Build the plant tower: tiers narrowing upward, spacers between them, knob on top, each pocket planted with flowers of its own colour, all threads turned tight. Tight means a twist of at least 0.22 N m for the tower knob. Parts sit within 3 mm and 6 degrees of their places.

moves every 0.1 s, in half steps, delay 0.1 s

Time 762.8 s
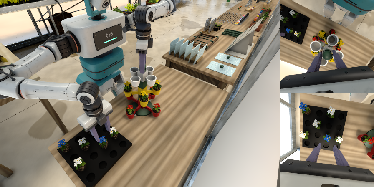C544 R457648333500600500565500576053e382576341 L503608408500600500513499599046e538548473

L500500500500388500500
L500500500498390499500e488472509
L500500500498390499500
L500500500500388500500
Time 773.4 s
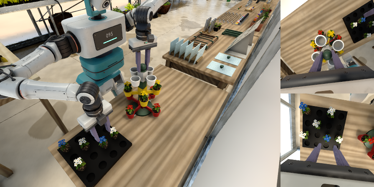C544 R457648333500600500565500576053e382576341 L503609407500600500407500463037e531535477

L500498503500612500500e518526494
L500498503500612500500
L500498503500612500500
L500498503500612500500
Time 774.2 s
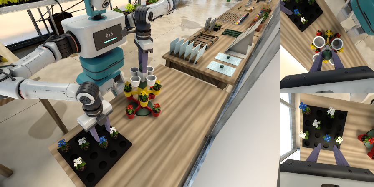C544 R457648333500600500565500576053e382576341 L503609408500600500477500597037e538547474

L502498501500612500500
L502498501500612500500e505518494
L502498501500612500500
L502498501500612500500
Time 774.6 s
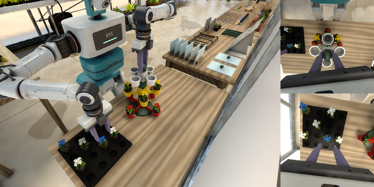C544 R457648333500600500565500576053e382576341 L503609408500600500559500581037e540553472

L500498500500612500500
L500498500500612500500e501514493
L500498500500612500500
L500498500500604500500
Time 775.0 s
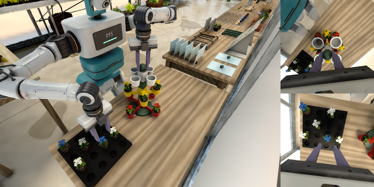C544 R457648333500600500565500576053e382576341 L503609408500600500600500508037e541557471

L500498500500564500500
hold
hold
hold
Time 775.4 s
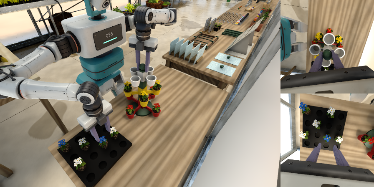C544 R457648333500600500565500576053e382576341 L503609408500600500592500460037e541560470

L500498500500500500510
hold
hold
hold
L499500502502476501500
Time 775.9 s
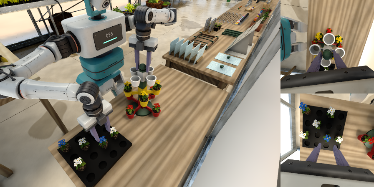C544 R457648333500600500565500576053e382576341 L503609408500600500592500460047e541560470

L500500500500434500500
L500500500500406500500
L499500502500398500500e497478508
L500500500500396500500
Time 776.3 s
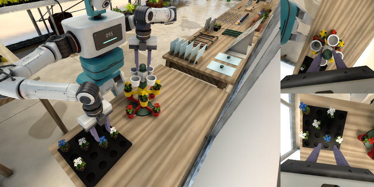C544 R457648333500600500565500576053e382576341 L503609408500600500600500502047e541558471

L500500500500396500500
L500500500500396500500
L502500501500396500500e493476505
L500500500500420500500
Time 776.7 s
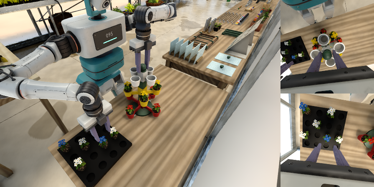C544 R457648333500600500565500576053e382576341 L503609408500600500568500573047e540554472

L500500500500464500500
hold
hold
L500500500500500500494
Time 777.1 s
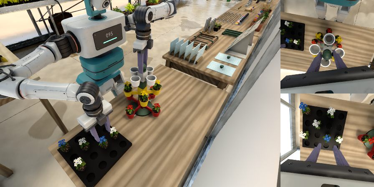C544 R457648333500600500565500576053e382576341 L503609408501600500538500592047e539551473

hold
hold
hold
L500500500500500500494
hold
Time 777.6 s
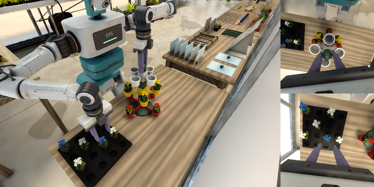C544 R457648333500600500565500576053e382576341 L503609407500600500538500593037e539551473

L499500502500500500494
hold
L499500502502520501494
L499500502502554501500
L499500502502578501500
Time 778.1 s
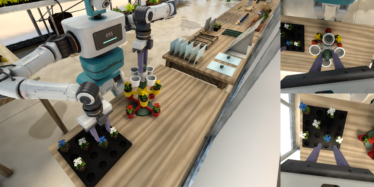C544 R457648333500600500565500576053e382576341 L503609408500600500543500590037e539552473

L499500502502586501500
L499500502502580501500e502510497
L499500502502568501500
L500500503502562501500
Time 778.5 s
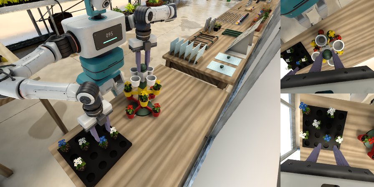C544 R457648333500600500565500576053e382576341 L503609407500600500590500544037e540555471

L500500503502560501500
L500500503502560501500
L500500503502560501500
L500500503500546500500
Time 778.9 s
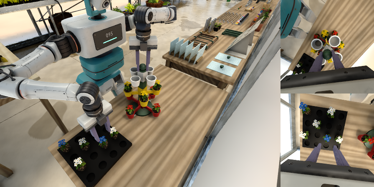C544 R457648333500600500565500576053e382576341 L503609407500600500600500500037e541558471

L502500501500524500500
L500500500
hold
hold
L500500500500502500513
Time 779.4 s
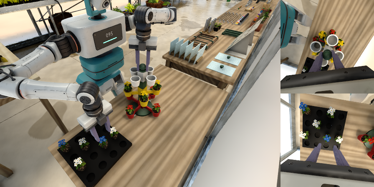C544 R457648333500600500565500576053e382576341 L503609408500600500599500485037e541559470

hold
hold
hold
hold
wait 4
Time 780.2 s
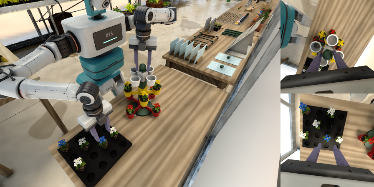C544 R457648333500600500565500576053e382576341 L503609408500600500599500484050e541559470

hold
R506508515503492505500 L500488500
R511520534509484512500 L500474500
R518534558514476518500e561498490 L501456506
R523540571516468525500 L500444516e492456517
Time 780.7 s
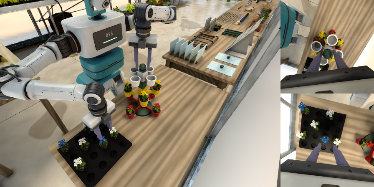C544 R458651338494600505558500581053e386576340 L503605408500600500599500484050e540558470

R520534562513472523500 L503450541e501452541
R512524543509482515500 L506466566e515470558
R505510522503492505500 L506478586e527488570
L507486597
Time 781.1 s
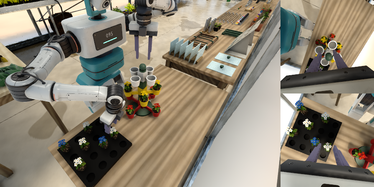C544 R462657350478597510542500591053e402578339 L504595419500600500599500484050e541549478

R500500500500500500500 L506488602
L506488602
L508490603e517506585
L508490603e512506591
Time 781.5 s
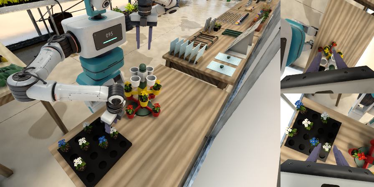C544 R462658350478597510542500591053e403578339 L505593441500600499599499484050e547550496

L506490602e506508589
L506490602e501514590
L508490603e495518593
L508488603e490522594
